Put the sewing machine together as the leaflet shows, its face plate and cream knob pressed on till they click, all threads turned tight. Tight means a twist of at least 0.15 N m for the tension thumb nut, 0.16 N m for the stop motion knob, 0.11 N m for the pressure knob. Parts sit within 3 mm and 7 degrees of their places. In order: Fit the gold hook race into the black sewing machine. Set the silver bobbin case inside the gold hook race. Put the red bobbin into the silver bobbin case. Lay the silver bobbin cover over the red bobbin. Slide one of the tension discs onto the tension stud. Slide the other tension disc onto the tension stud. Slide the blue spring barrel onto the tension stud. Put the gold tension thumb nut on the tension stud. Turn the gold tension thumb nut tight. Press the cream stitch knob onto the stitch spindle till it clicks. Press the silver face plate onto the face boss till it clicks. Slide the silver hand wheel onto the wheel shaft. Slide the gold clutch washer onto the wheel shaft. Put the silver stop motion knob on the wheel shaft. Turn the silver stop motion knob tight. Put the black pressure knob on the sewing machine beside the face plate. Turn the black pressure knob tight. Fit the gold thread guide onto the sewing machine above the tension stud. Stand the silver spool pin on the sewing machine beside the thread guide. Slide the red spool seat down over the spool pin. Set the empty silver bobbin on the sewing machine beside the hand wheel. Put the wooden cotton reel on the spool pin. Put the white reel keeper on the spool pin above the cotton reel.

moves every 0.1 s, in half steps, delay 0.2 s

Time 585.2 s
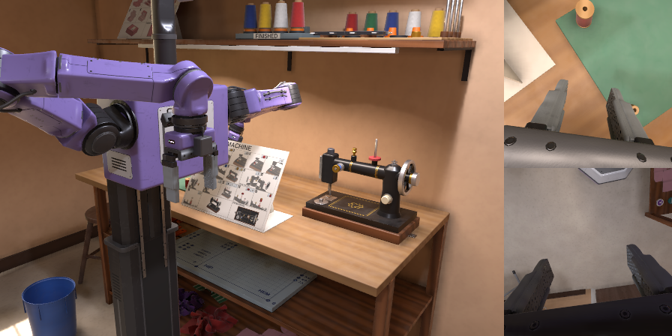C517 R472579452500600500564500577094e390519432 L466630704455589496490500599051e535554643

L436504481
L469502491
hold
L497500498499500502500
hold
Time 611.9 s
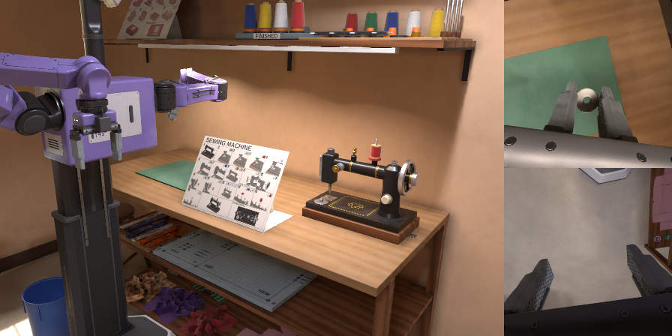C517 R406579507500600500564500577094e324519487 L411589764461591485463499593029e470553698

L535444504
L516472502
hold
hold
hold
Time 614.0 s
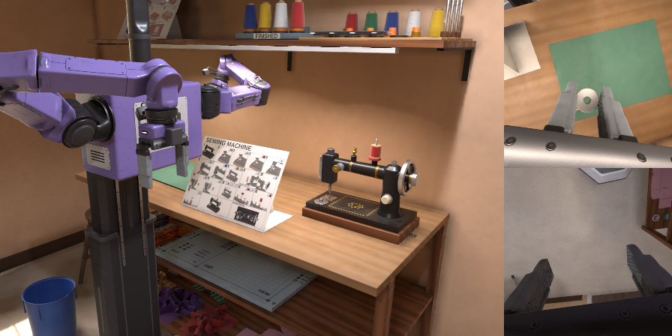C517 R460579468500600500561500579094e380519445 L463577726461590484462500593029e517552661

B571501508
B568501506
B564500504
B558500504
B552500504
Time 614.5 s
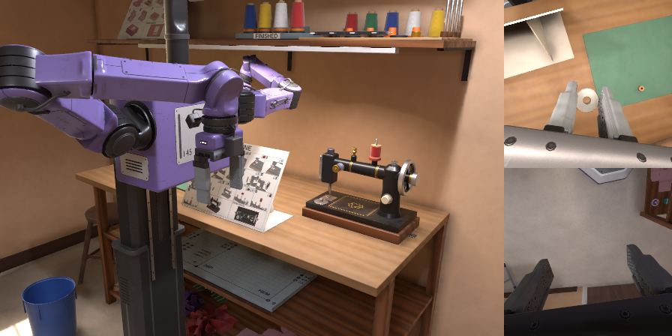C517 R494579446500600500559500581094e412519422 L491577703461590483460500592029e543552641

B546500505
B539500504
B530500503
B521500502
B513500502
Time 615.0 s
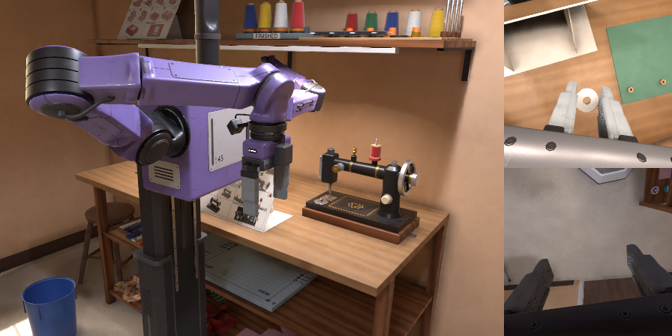C517 R512579434500600500558500581094e431519409 L505577692461590483459500591029e560552629

hold
B502500500
B501500500
B503500500
B505500500
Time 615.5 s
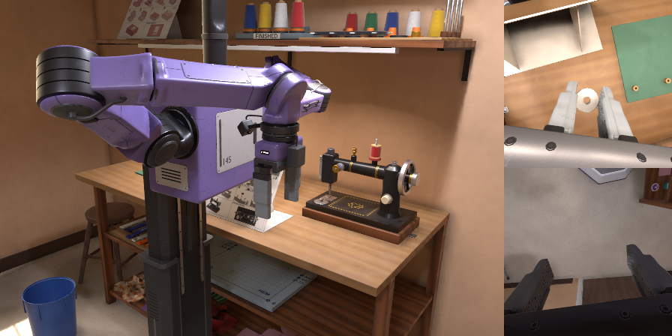C517 R514579433500600500558500582094e435519406 L507578690461591482459500591029e563552627

B507500499
B507500499
B508500499
B509500499
B510500499
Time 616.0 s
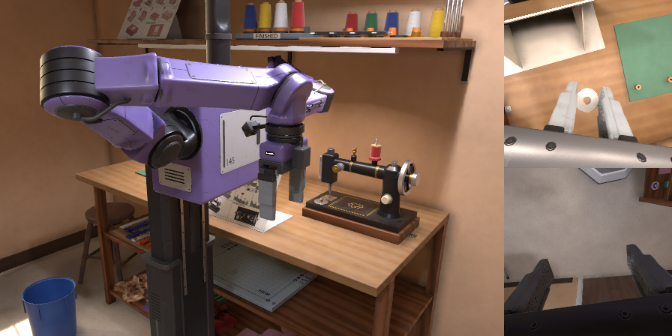C517 R517579431500600500558500582094e437519404 L510577688461590482459500591029e566552625

B510500500
B510500500
B511500499
B511500499
B511500499
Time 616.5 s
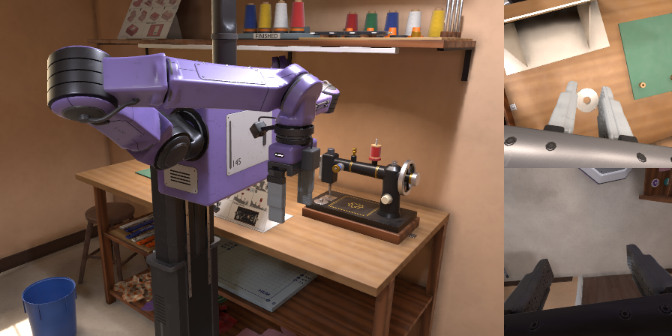C517 R521579427500600500558500581094e441519402 L515578685461590483459500591029e570552622

B511500500
B511500499
B510500499
B509500499
B508500500
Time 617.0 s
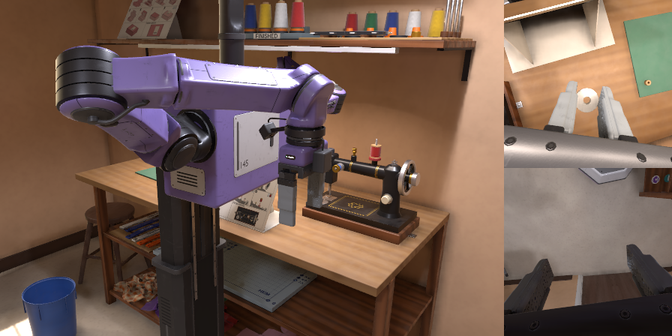C517 R525579424500600500558500581094e445519398 L520577682461590483459500591029e575552619

B507500500
B506500500
B504500500
B503500500
hold
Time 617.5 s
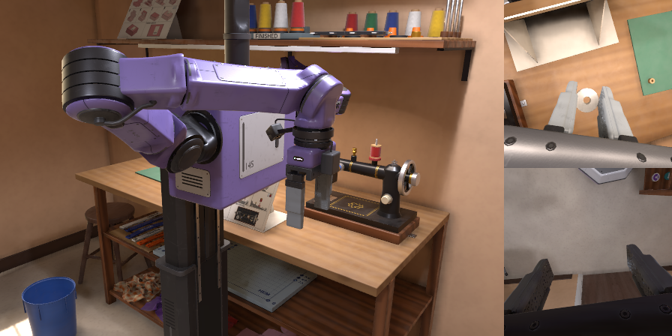C517 R528579422500600500558500581094e448519396 L523577680461590483459500591029e578552617

hold
hold
hold
hold
hold
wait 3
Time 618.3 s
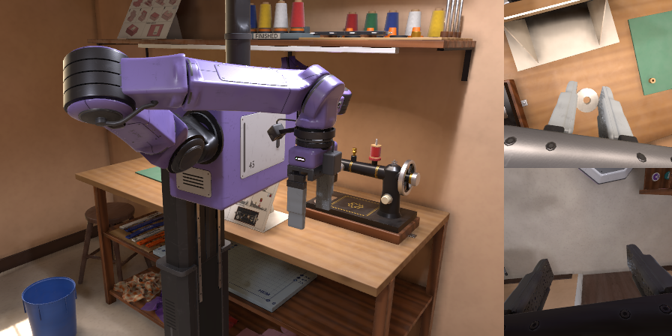C517 R528579422500600500558500581094e448519396 L523577679461590483459500591029e578552616

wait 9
B498500501
B489500505
B474500512
B460499520
B453499524
R489494509 L486504509 B455499522
B467500514
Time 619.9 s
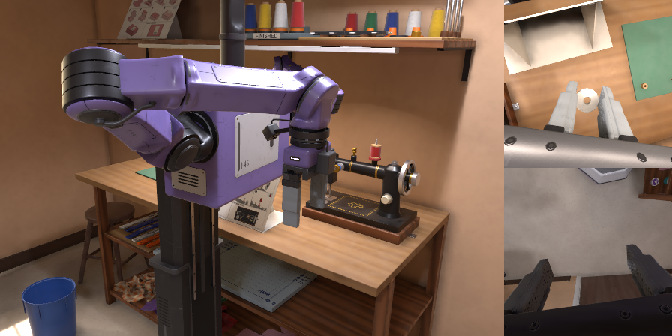C517 R523579430500600500555500583094e443519403 L508577687461590482456499590029e562552629

B484500506
B488500495
L517494489 B477500483
B462501472
R480492511 L483506511 B454501467
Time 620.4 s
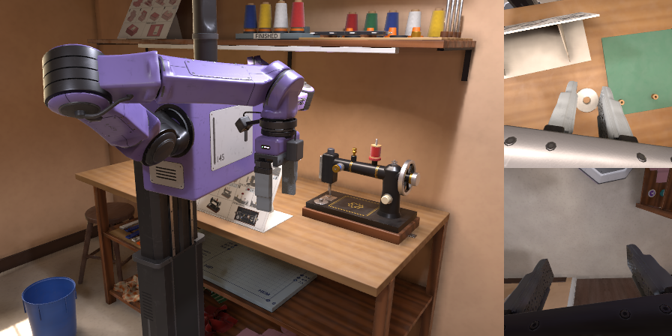C517 R514579438500600500553500585094e433519409 L492577695462590480453500588029e550552637

L478506512 B455501469
B465501477
R511504494 B483500488
R520508488 L520494488
hold
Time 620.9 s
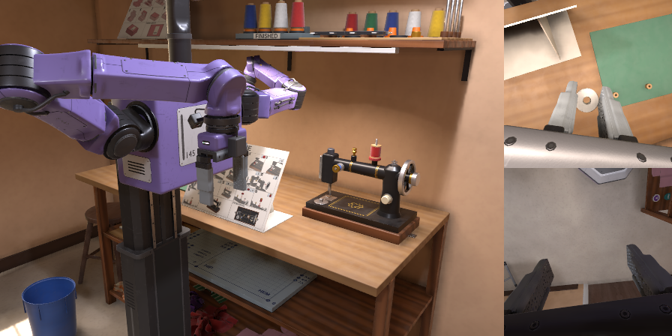C517 R485578448501600499561500579094e406519423 L488578705461591483463501593029e544552639

L503498497
hold
hold
hold
hold
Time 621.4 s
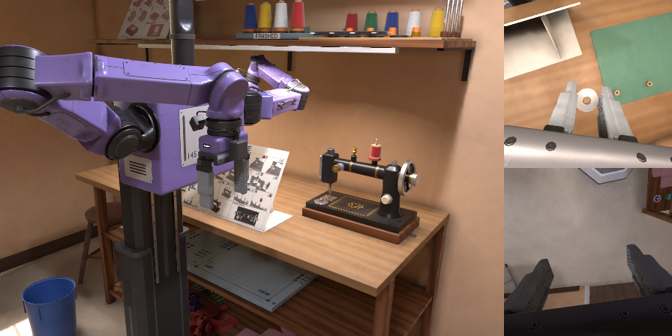C517 R487579446500600500561500579094e407519423 L490577704461590484462500593029e544552639

hold
hold
hold
hold
hold
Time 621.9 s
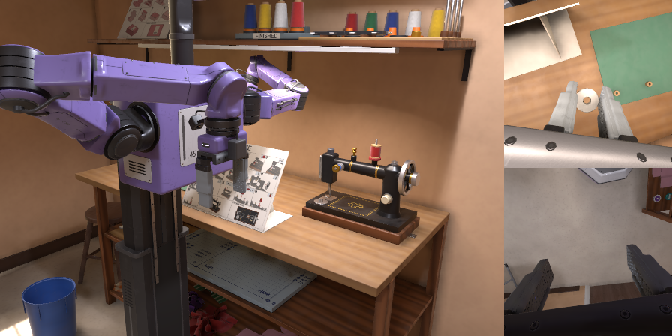C517 R488579446500600500561500579094e407519423 L490577703461590484462500593029e544552639

hold
L516500487500502500500
L533500476500506500500
L564500455501512498500
L596500435500516497500
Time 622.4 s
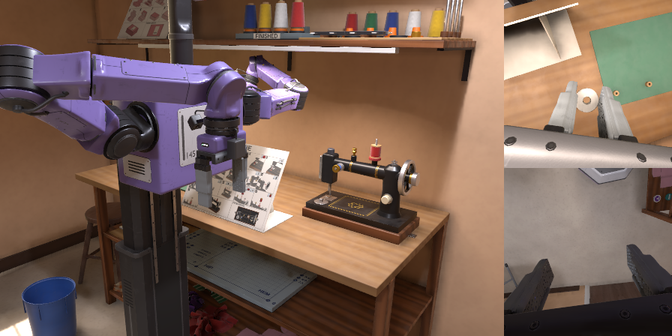C517 R487579446500600500561500579094e407519423 L492578702461591484463500593029e546552637

L622500417500520497500
L635500407500524497500
L639500402500524497500e580516366
L640500401500524497500e568516366
L640500401498524499500e556508364
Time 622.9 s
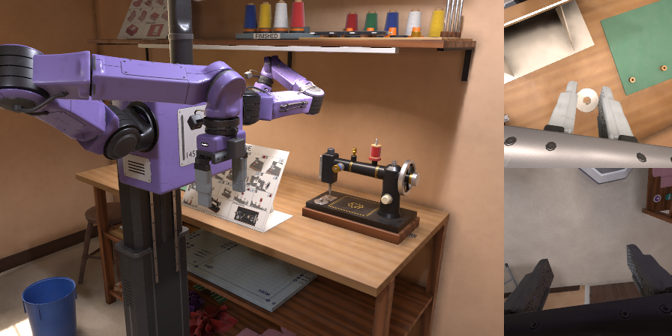C517 R488579446500600500561500579094e407519423 L511578689460591490475500597029e562554618

L641500399498526499500e544504360
L643500401498526499500e533494364
L644498399498526499500e522492365
L643498401498524499500e512484370
L641498399498524499500e503482378
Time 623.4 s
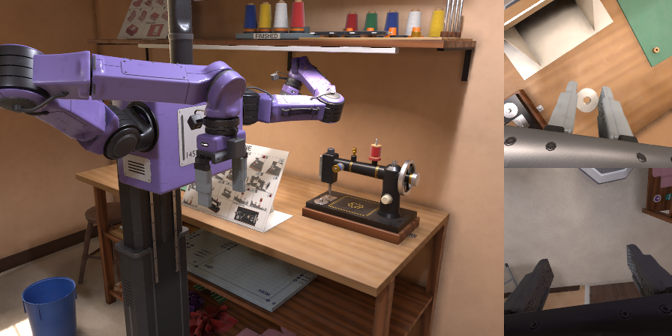C517 R488579446500600500561500579094e407518423 L541578669460591498493500600029e570555591

L643498401498524499500e496478387
L643500401500526500500e489472394
L644500399500526500500e486472408
L644500399500526500500e483468418
L644498399500524500500e483464436
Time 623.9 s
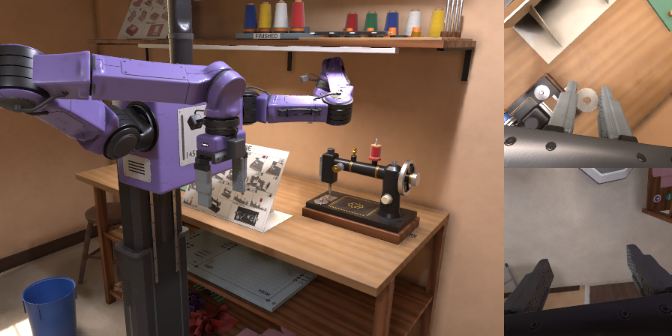C517 R487579446500600500561500579094e407519423 L565578651460591504508500600029e570552569

L643498401500524500500e484464450
L643500401500524500500e485462464
L642498402500526500500e491462482
L639500402499526502500e494462498
L631498409499524502500e498466514
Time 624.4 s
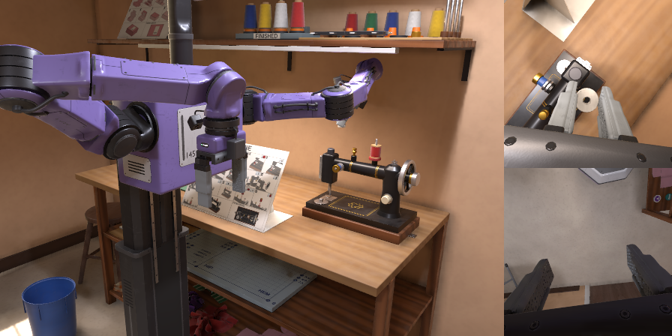C517 R487579446500600500561500579094e407519423 L596578630460591512526499596029e567545559

L608498424500518500500
L580500445500514500500
L548500467
L524500484
hold
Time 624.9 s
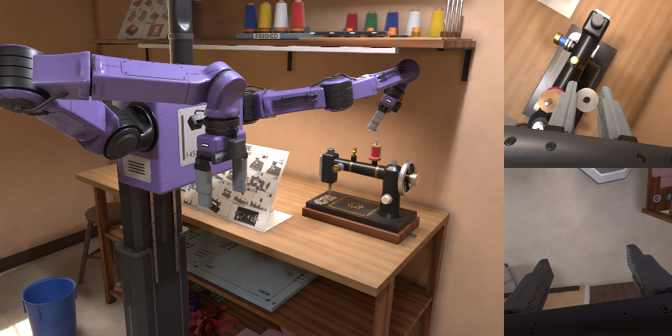C517 R488579446500600500561500579094e407519423 L615578617460590517538500593029e567540563

hold
hold
hold
L492500485500502500500
L483500467500504500500
L474504447500508500500
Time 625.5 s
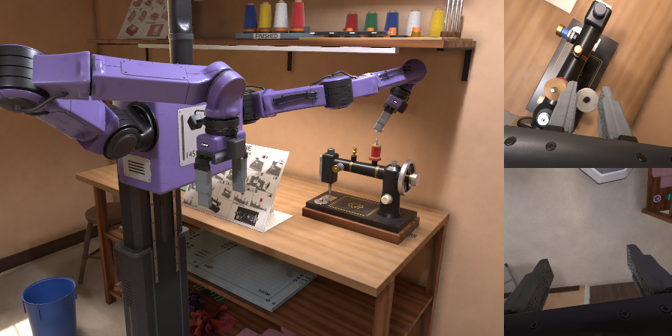C517 R487579446500600500561500579094e407518423 L617578615461590517539500592029e567539563

L470508436500508500500e475520424
L475512445e478518440
L483514465499504502500e487516463
L492512485
hold
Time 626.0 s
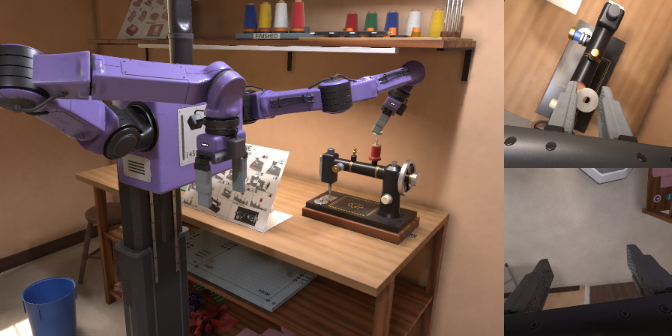C517 R487579446500600500561500579094e407519423 L612579606462591519543499590029e563542551

hold
hold
hold
hold
hold
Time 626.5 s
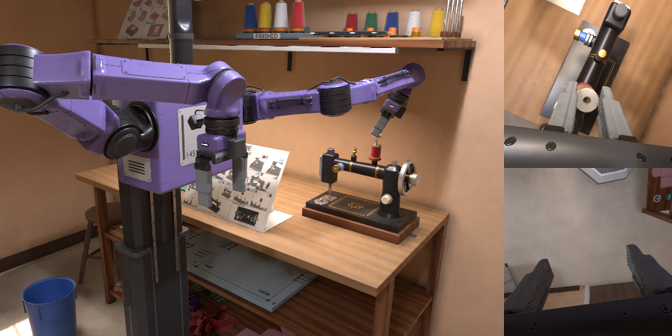C517 R488579446500600500561500579094e407518423 L612580605461590518543500590029e563542550

L500502500
L500504500
L498508499
L498508499501500498500
L498510499
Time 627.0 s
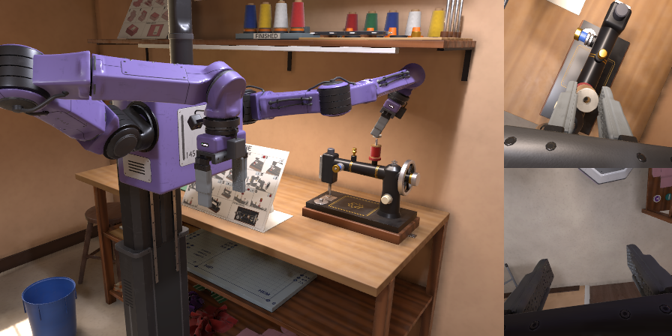C517 R487579446500600500561500579094e407518423 L612581605461590518543500590029e563543550

L500510500
L500510500
L500510500
L500510500
L500510500
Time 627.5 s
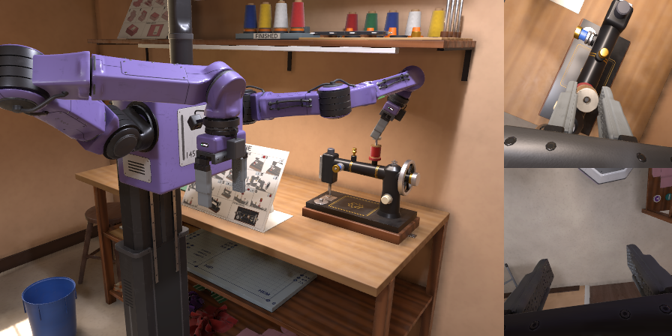C517 R487579446500600500561500579094e407518423 L612583605462590519543500590029e563544549

L500512500
L500514500
L500514500
L500514500
L500514500
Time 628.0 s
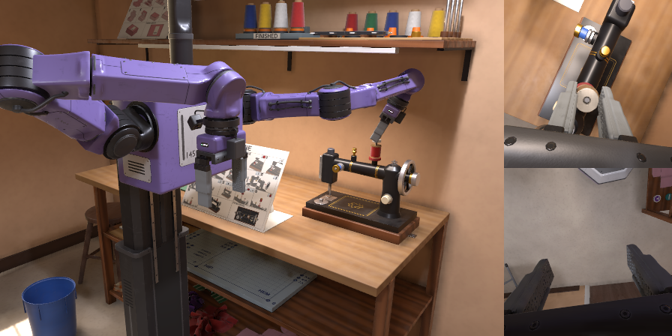C517 R487579446500600500561500579094e407518423 L612585604462591519543500590029e563545549

L499512502
L499510502
hold
hold
hold
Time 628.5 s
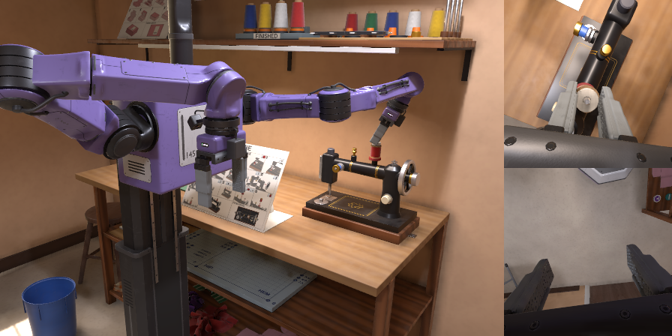C517 R487579446500600500561500579094e407518423 L611587605462591519543500590029e563547549

hold
L500500500500500500513
hold
hold
hold
L500496500
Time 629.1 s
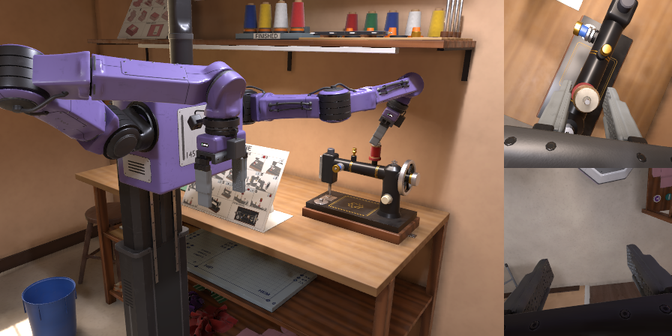C517 R487579446500600500561500579094e407518423 L612588605462591519543500590042e563547549

L500488500
L500474497
L499458494e500480503
L499454486
L497460469
L498478446
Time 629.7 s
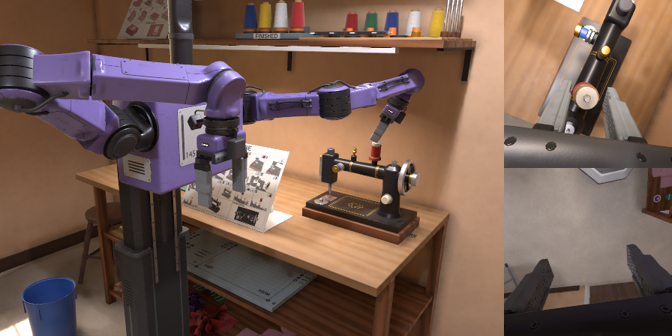C517 R488579446500600500561500579094e407518423 L612583604462591519543500590042e562544549

L497500422
L499518405
L498528397e469504450
L498530397e470508454
L497532398
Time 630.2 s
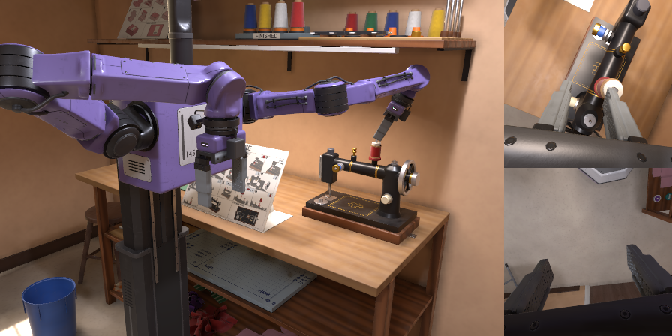C517 R487579446500600500561500579094e407518423 L611582590462591519543499590042e558541542

L498528412
L498522431
L499514455
hold
L499502489
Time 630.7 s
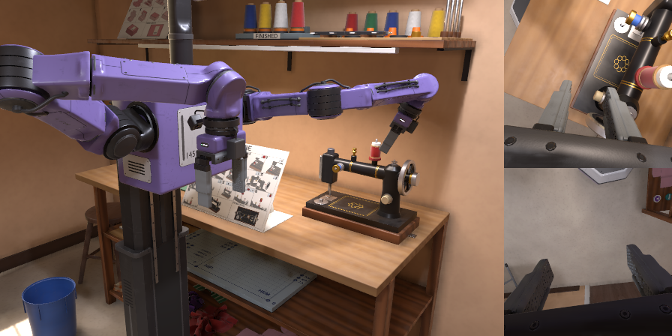C517 R487579446500600500561500579094e407519423 L611587574462590519543499590042e553542535

hold
hold
hold
hold
hold
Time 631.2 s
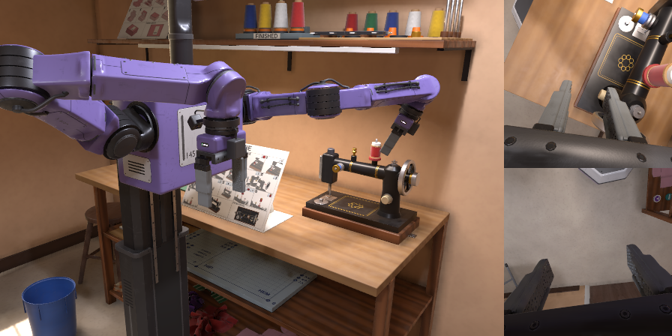C517 R487579446500600500561500579094e407519423 L611587572462591519543500590042e552542535

hold
hold
hold
hold
hold
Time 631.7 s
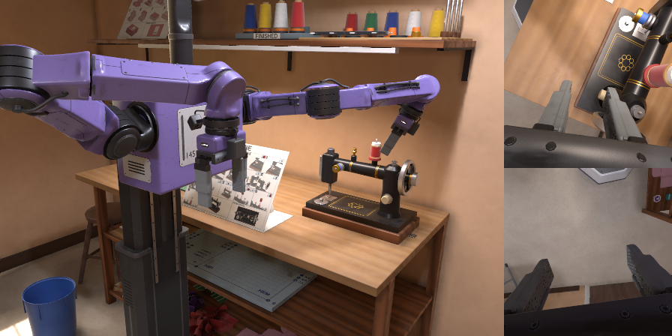C517 R487579446500600500561500579094e407519423 L611587572462591519543500590042e552542535

done
